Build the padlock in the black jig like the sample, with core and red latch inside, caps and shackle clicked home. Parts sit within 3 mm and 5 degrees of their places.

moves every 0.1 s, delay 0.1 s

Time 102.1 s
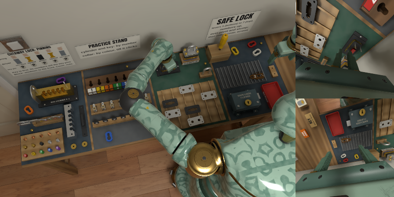C568 R639754393500600500402500479084e707707367 L524793403519598508444504583017e481720335

L501503479496482502540
L500503479496481501532
L501503479497481501500
L501503479497481502500
L501503479497481502500
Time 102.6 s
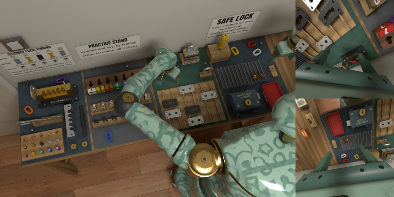C568 R639754393500600500402500479084e707707367 L524795392512599508419505559087e477717330

L500503479497481502500e496491494
L501503478496481502500
L501503478496482502500
L501503479497482501500
L500502479497481501500
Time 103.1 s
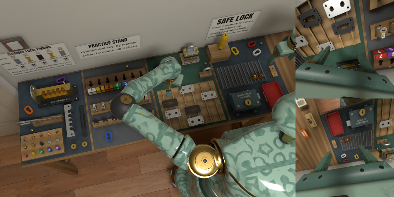C568 R639754393500600500402500479084e707707367 L524797380506600506404504527087e475714327

L501502479497481502500
L501504479497481502500
L501504480497482502500
L500506483497483502500
L500509486497484501500
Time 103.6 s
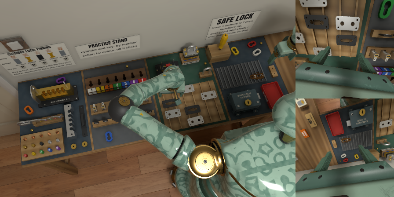C568 R639754393500600500402500479084e707707367 L525799370501600502400501492087e474712325

L501515489498490501500
L501519492
L501513495
L500504498
hold
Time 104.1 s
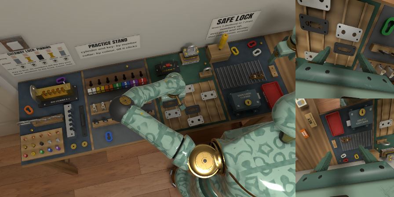C568 R639754393500600500402500479084e707707367 L525806365499600500402500480087e475715326

hold
L500500500
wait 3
L500506500
L500513500
L500514500
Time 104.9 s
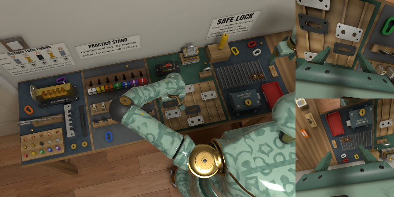C568 R639754393500600500402500479084e707707367 L525808365499600500402499481087e475717327

L500510500500500499500
L500505500
hold
hold
L500500499500500500479
